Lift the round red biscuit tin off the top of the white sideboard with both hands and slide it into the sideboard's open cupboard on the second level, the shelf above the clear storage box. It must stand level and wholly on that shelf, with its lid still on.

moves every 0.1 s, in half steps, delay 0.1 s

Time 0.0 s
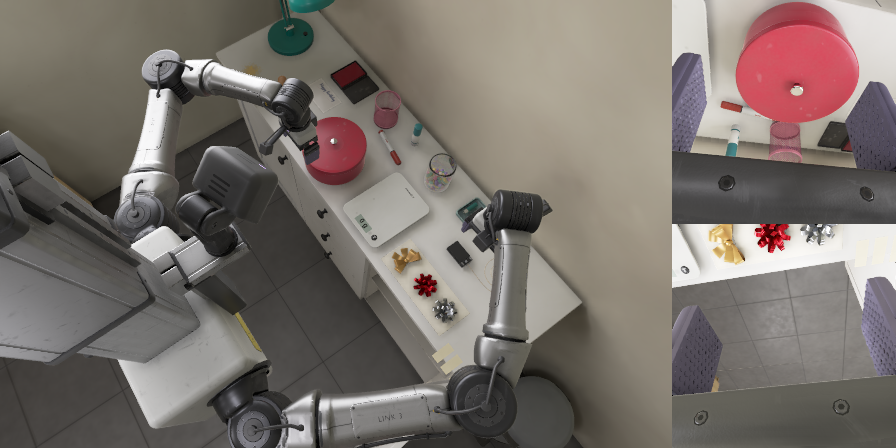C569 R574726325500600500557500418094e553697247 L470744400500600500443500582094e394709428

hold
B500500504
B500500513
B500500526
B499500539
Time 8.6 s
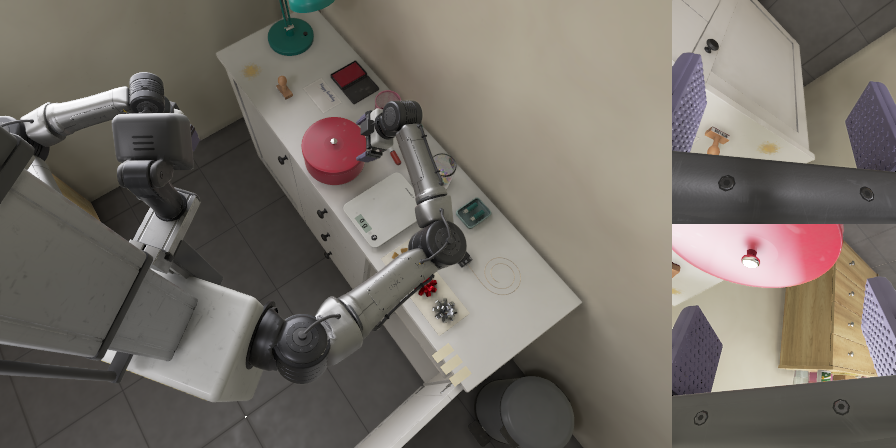C569 R511761413451586515496515401094e549732326 L388744407500600500406500533094e311709384

R500510494487512504500
R503508495490510501500
R501506497492508501500
R499504498
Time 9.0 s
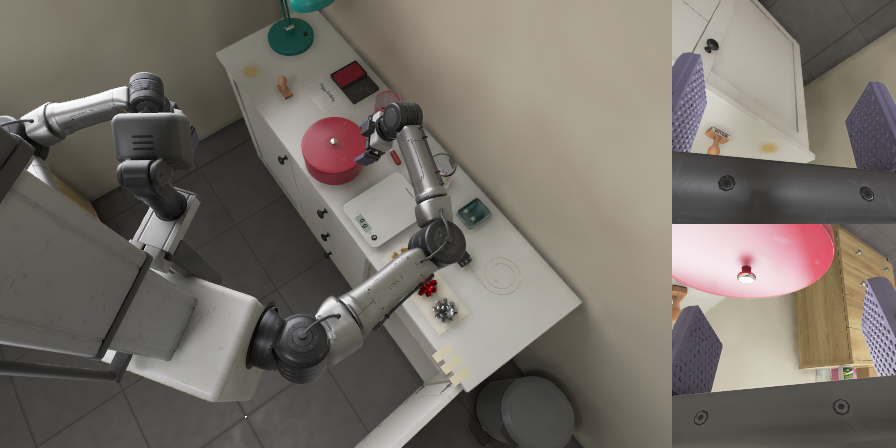C569 R511763412450586511486504401094e549732327 L388744407500600500406500533094e311709384

R499502498498502501500
hold
hold
hold
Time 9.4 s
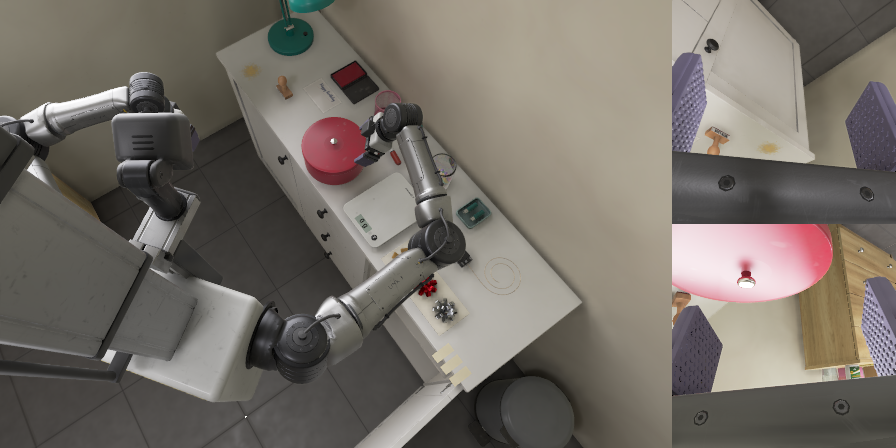C569 R511764411450586510483502401094e549733326 L388744407500600500406500533094e311709384

R501500502 L504502501499496498500
R501502502 L509504503499492498500
R501504504 L519508507499488496500
R504506505 L528514510498482494500
R504508505 L538518513498474492500
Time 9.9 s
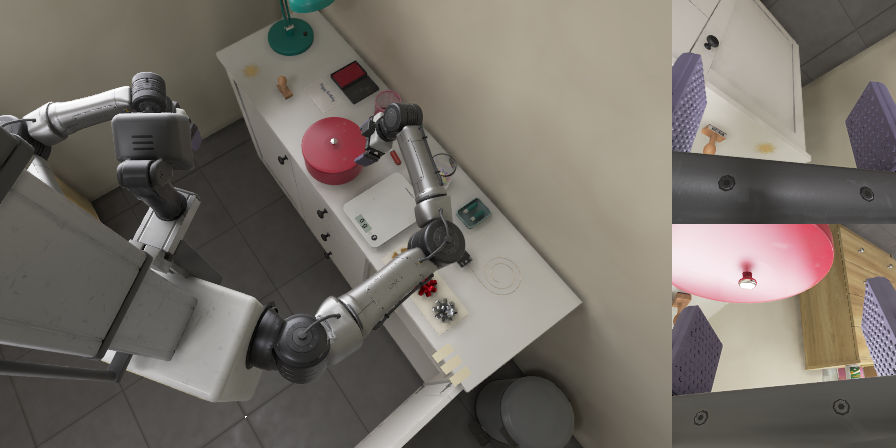C569 R511764412450586510483502401094e548733327 L390744407502600499404502528094e312710385

R504508507 L543520516497470490500
R504510507 L547520516495468491500
R504510507 L549522516495468491500
R506510506 L549522516494468489500
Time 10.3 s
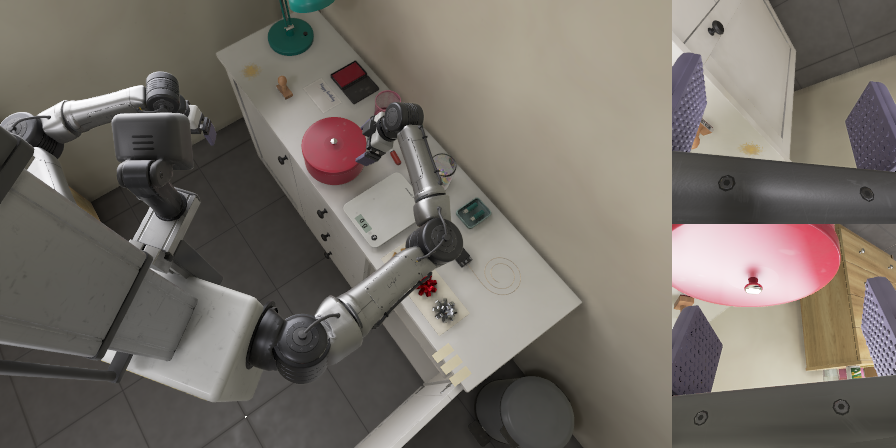C569 R512766413450586510483502401094e547733328 L399749411508600498401508506094e318712389

R507510508 L547522516493466490500
R504510507 L547522516493466490500
R504510507 L550522518493468490500
R504510507 L550524518493468492500
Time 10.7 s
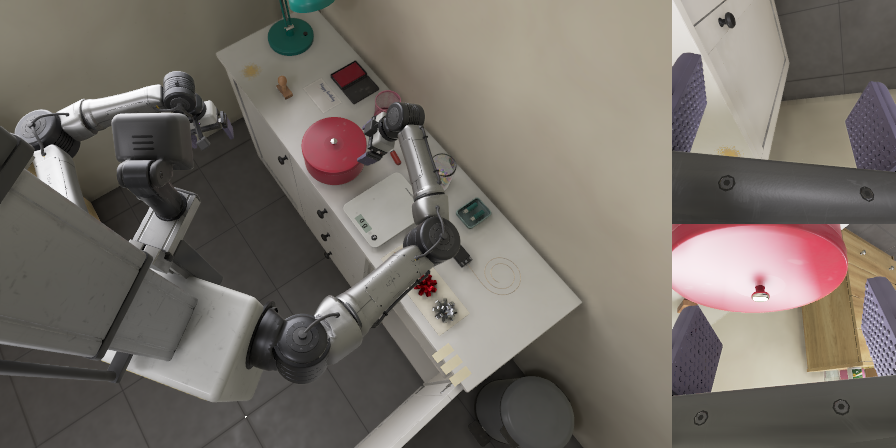C569 R513768415450586510483502401094e546734329 L410754414516599496403515480094e325716392

R507510508 L549524516491468492500
R507510508 L547524516491468490500
R504510507 L550522518491468490500e528512510
R504510507 L550522518491468490500
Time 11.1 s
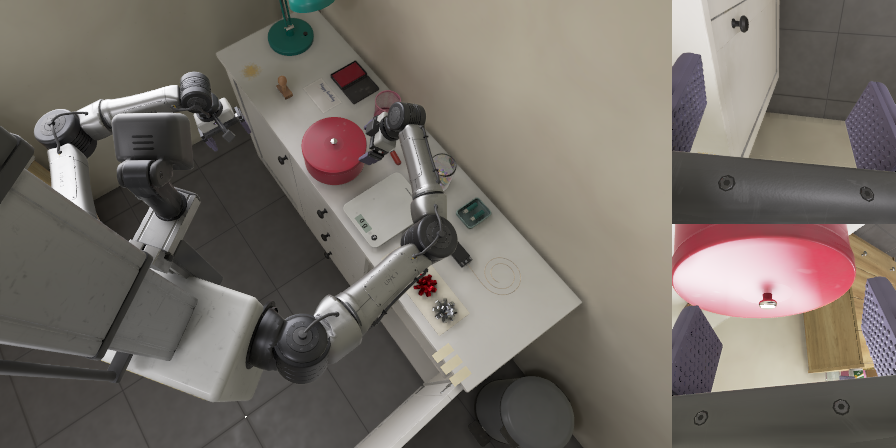C569 R514771416450586510483502401094e545735330 L421759418524597494412519456094e332720395

R504510507 L549524516489468491500
R505510509 L549524516489468491500
R504510507 L550524518489468491500
R504508507 L548524518487468492500
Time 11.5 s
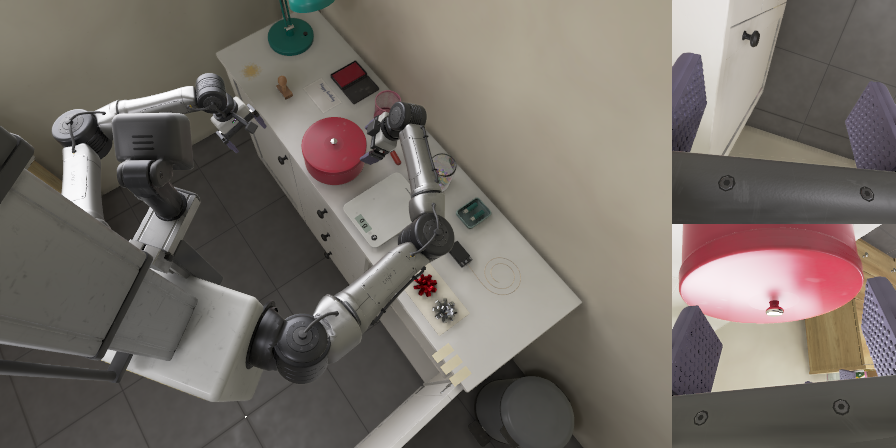C569 R515773418450586510483502401094e543735332 L432764422532594493427520435094e340724398

R506508506 L548524518487470492500
R505510509 L550524518487470492500
R505510509 L552526517485470492500
R504510507 L550526518485470492500
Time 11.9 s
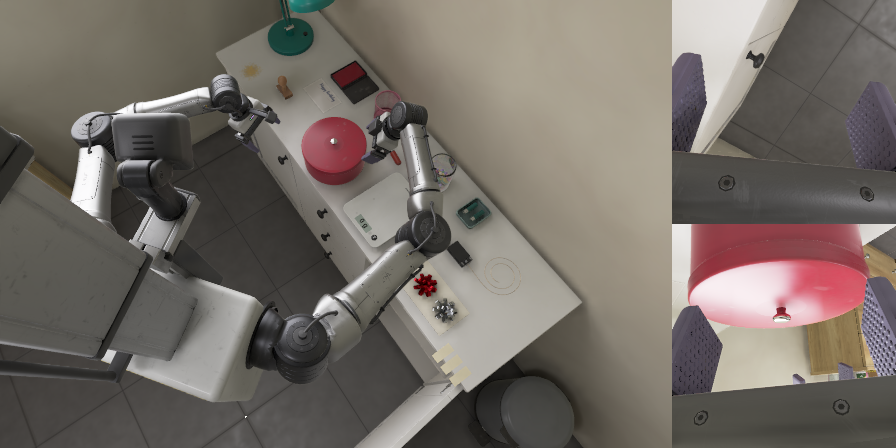C569 R517775420450586510483502401094e542736333 L442769426540591491445516418094e348728399

R506510506500502500500 L548524518485470492500
R504510507 L547524516485470492500
R504510507 L547522516485472492500
R504508505 L540520514486476494500
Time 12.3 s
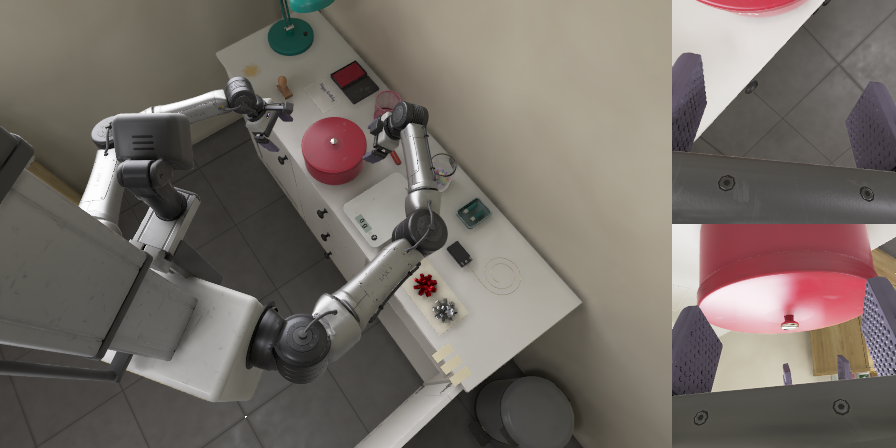C569 R518777421450586511483502402094e540736335 L453775430547588490466508406094e358733399

R504506505 L533518511488480495500
R503504503 L523512507492486496500
R501502502 L514508506497492499500
hold
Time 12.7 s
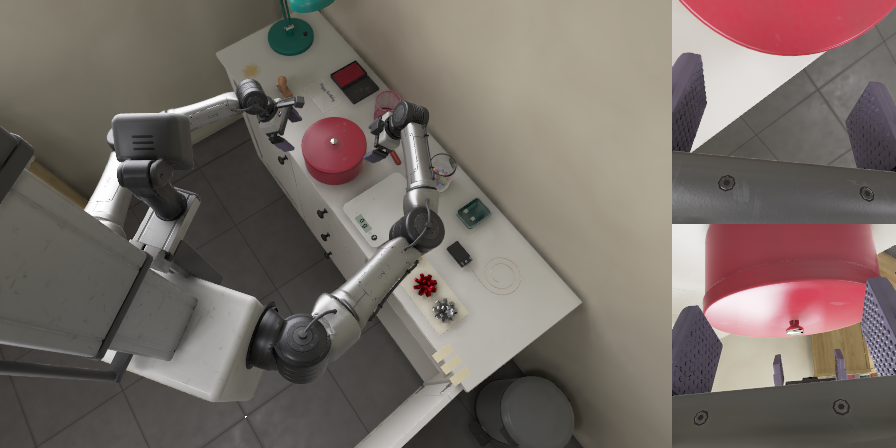C569 R518779422450586511483502402094e539737336 L461779432551585490481500402094e365736399

L501500502500500500500
hold
L500500500
R500502500
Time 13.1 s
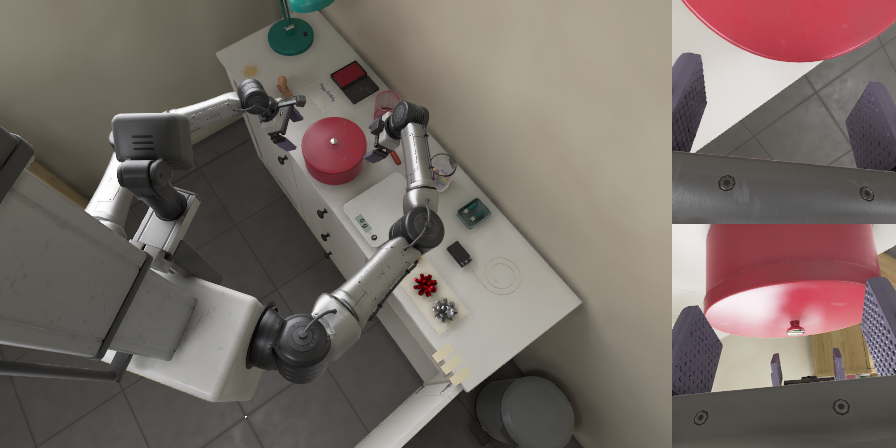C569 R518779422450586511483502402094e539737336 L461779433552585490482499402094e365736399

R502508499 L500506500
R503514501 L500514500
R503526501 L500528500
R503538501 L500538500499498498500
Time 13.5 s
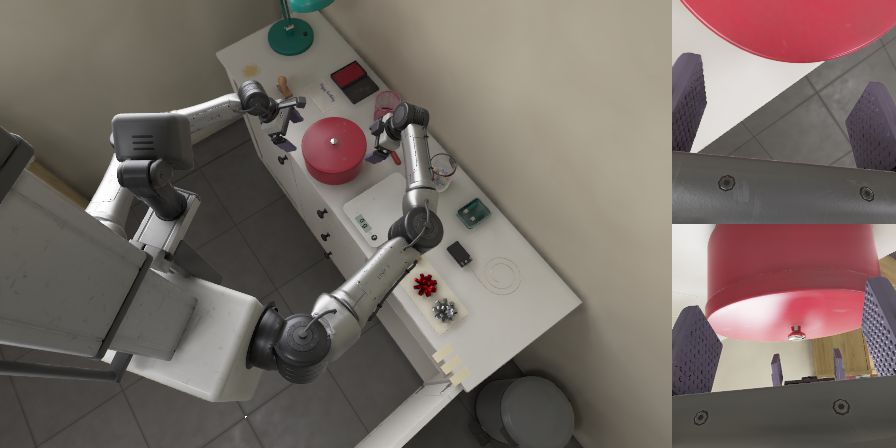C569 R519781423450586511483502402094e538737336 L461781433552585490482499402094e366737398

R503550501499500503500 L498548501
R501554502 L499552503
R501554502 L501554502498500501500
R498552501 L504552501
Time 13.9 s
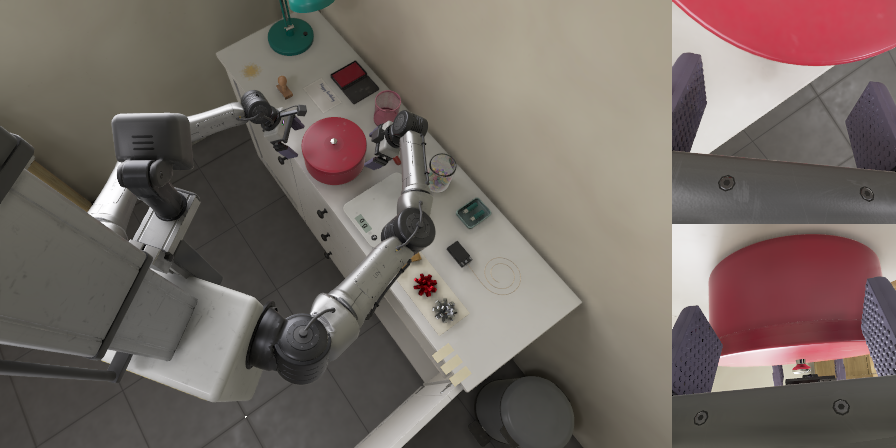C569 R519792423448585510483501402094e535741337 L461791433552585490483499401094e367742397

R492546502 L511546496
R484538503 L516536497
R484522503 L516522497
R487508504e497498503 L513508500
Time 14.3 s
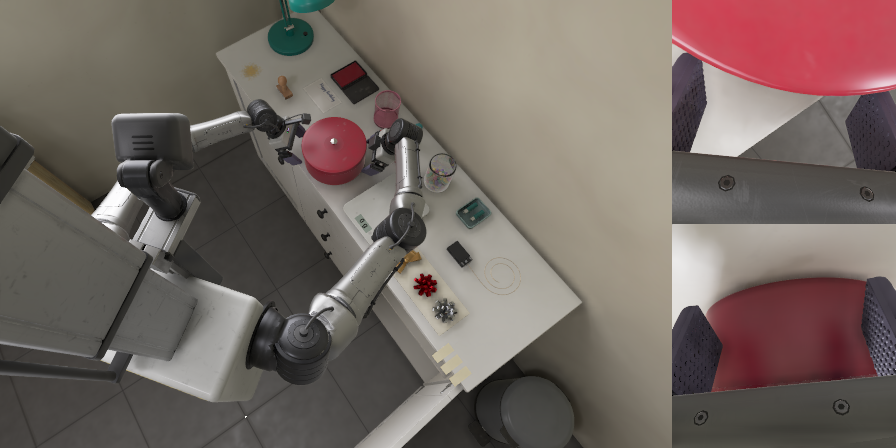C569 R517801423448585510483501402094e530746339 L464801432552585489483498401094e371747395

L508502499
hold
hold
R499500498
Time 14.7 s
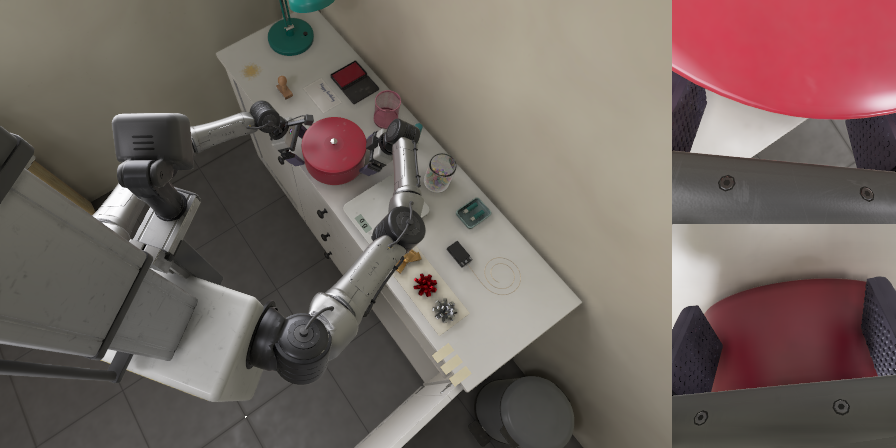C569 R516801424449585510483501402094e530745340 L465801432552585489483498401094e373748395

hold
hold
hold
R494500502 L504500499
R488500502 L510500499
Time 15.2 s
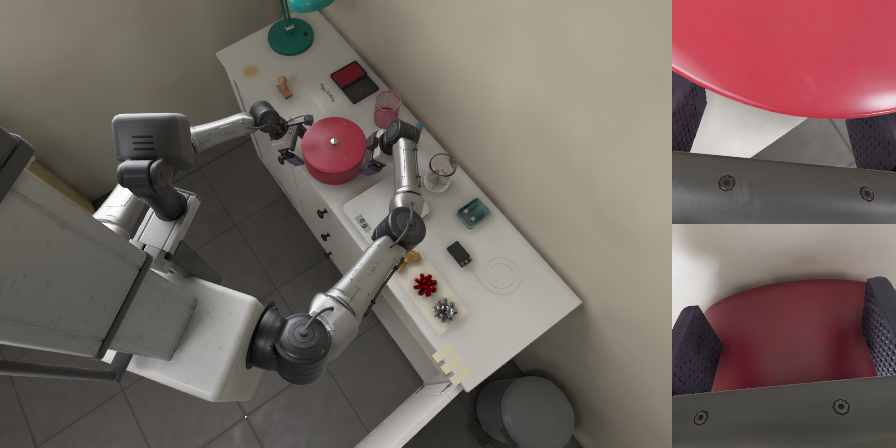C569 R516801424449585510482501402094e530745339 L465801432552585490483498401094e373748395

R486500502 L514500498
R482500504 L518498496
R478500505 L522498495
R476500503 L523498495
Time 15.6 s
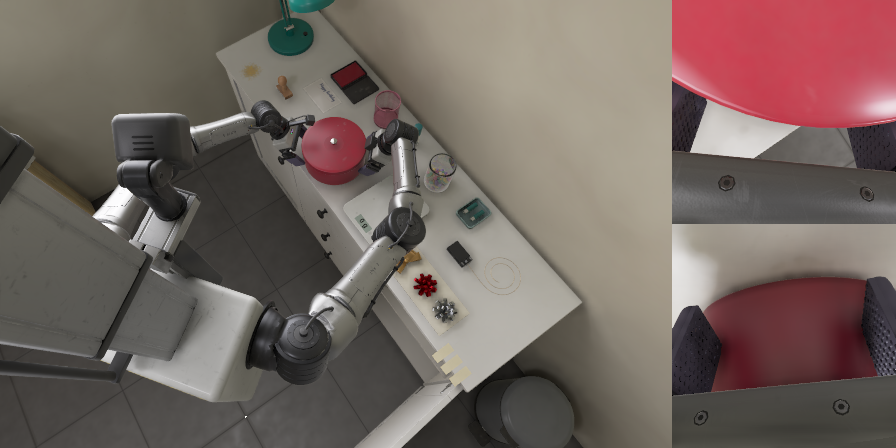C569 R515801424450586510482501402094e530746339 L466802432551585489483498402094e374747394

R474500504 L525498494
hold
hold
R474496504 L525494492
R474490504 L525490492
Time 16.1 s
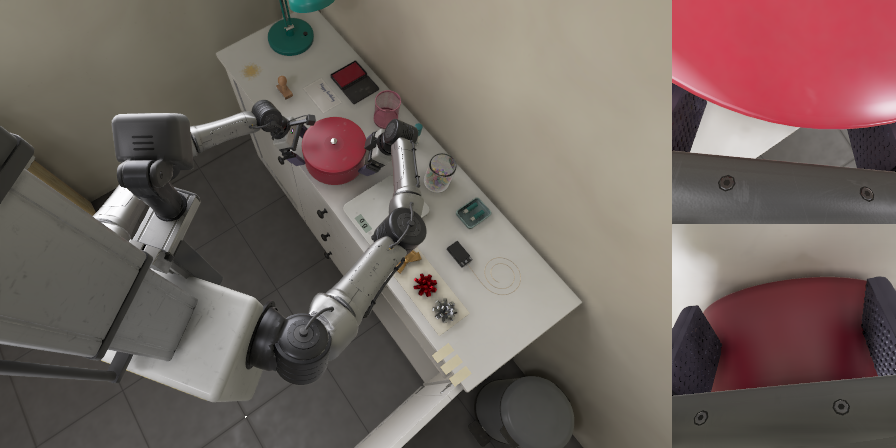C569 R515801424450586511481501402094e530746339 L466802433550586489482498402094e375747395

R472480505 L522478491
R469470501 L520466490
R460458494 L511454482
R452450480 L502446468
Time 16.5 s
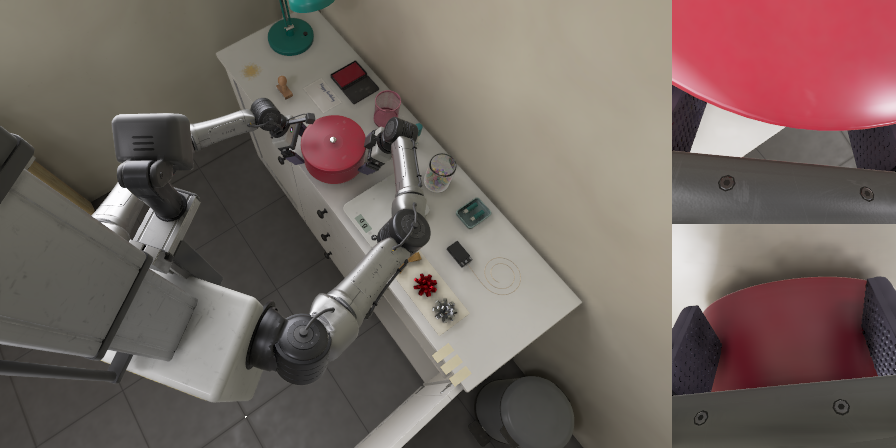C569 R514797423451586510481501402094e532745338 L465798432550586489482498402094e373746395

R442450457502498506500 L493442446500500494500
R436452438 L488446428500502494500
R436460424502500506500e554498439 L488456416
R439470419 L490466411498504494500
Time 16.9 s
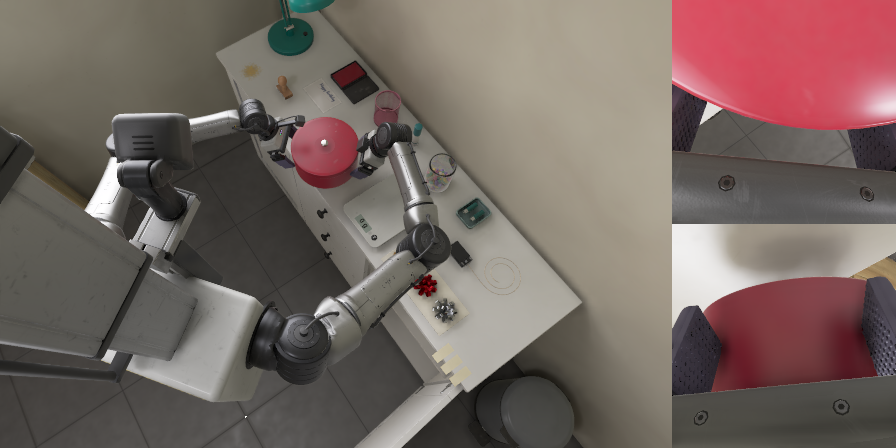C569 R507787412451586511480502402094e543744328 L459787421550586490482499402094e361741397

R442478416500500506500 L494472408
R443482413500500506500 L493478406496504495500
R444488411500500506500 L497486404496506495500
R448494408502502506500 L501492403498506494500
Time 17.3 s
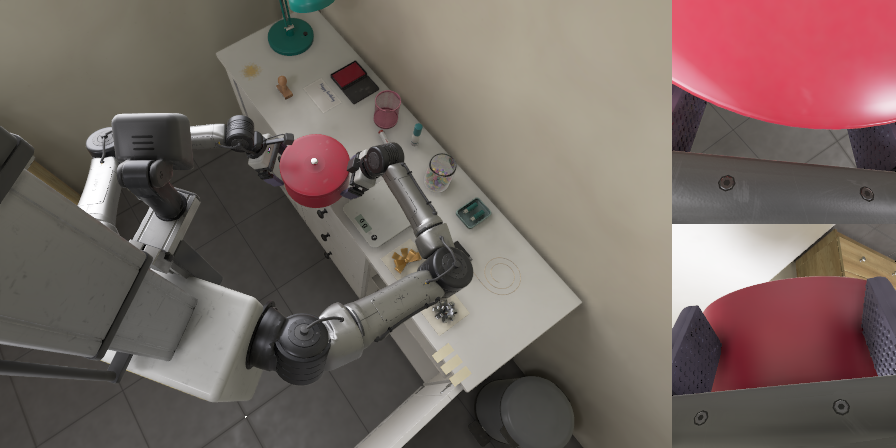C569 R501783393451586512478501403094e554743313 L452783403550586489480499402094e349740396

R450498409 L503496403498506494500
R453504410500500506500e524498442 L505500402498506494500
R455510411500500506500 L507508403498506492500
R458516408502502508500 L511512404498508492500
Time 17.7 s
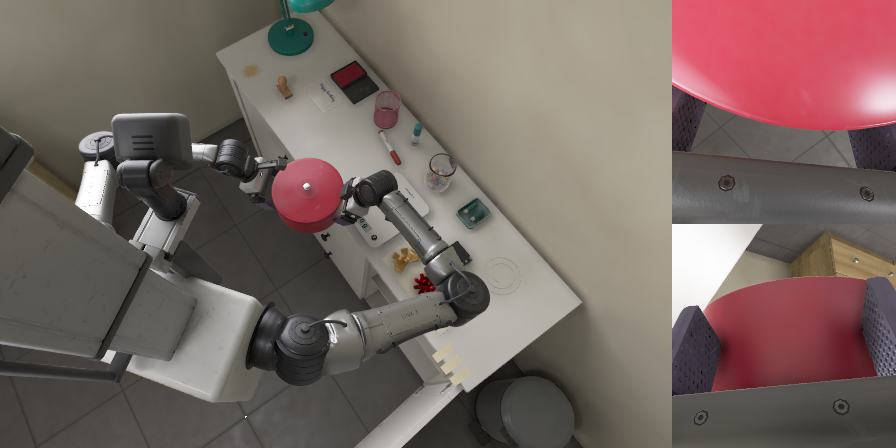C569 R496783373452587514475502403094e561742299 L448783384549586488477499403094e344741394

R460522408502502508500 L513518402
R463526409500502506500 L515520403496508495500e523532493
R464530413500502506500 L516526407e527538492
R467536416502502508500 L520532410498508492500e529548486
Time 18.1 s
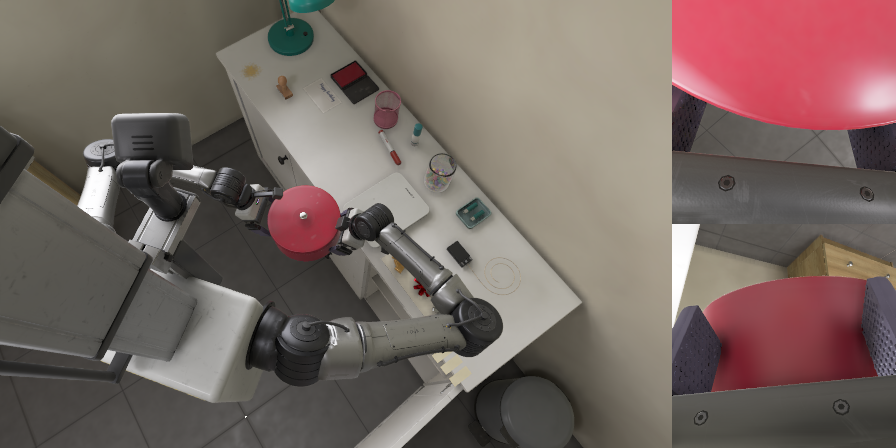C569 R494788352453587515471501404094e565740283 L446788366548587486474499404094e344747392

R470542417502502508500 L522540411498508492500e534554481
R473546421 L523544409e536558476
R476548426502500506500 L527548414498506492500
R477554428502502506500 L529552419498508492500
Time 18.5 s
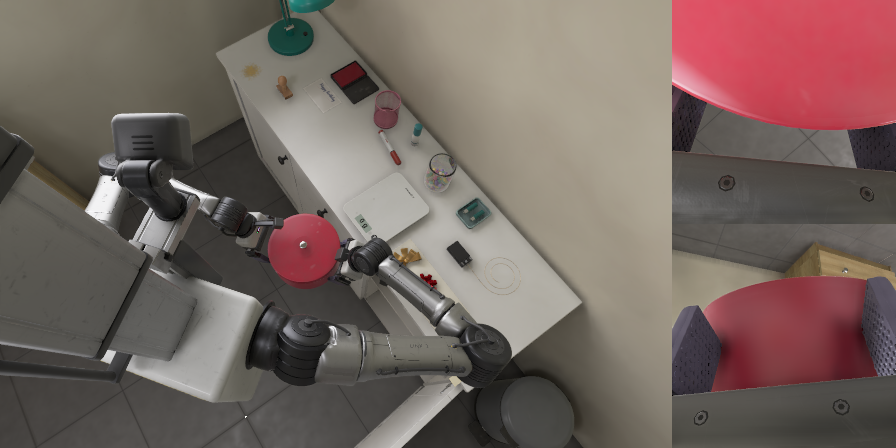C569 R493798334453587517469501405094e567738268 L446798349548586485471499404094e347756389

R478560429502504508500 L530558421498508492500
R481564435 L533562425498508492500
R483568440502502508500 L534564430496508493500
R484570444502502508500 L536564434498508494500
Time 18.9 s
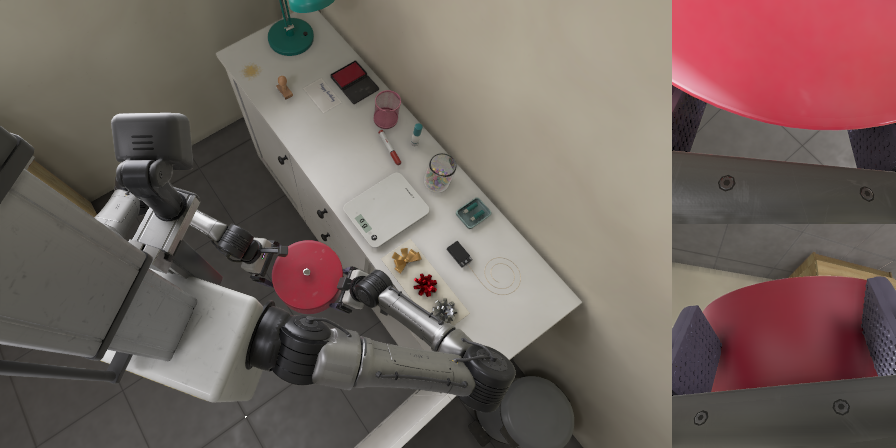C569 R494812318454587519465502406094e566736257 L448812335547586482467499405094e352769381

R486574448502502508500 L536568436498506494500e540552460
R489576453 L539572439498506492500e537548459
R488570462502500506500 L540570447498506492500e535544457
R488566470502500506500 L538564454498506492500e533538460
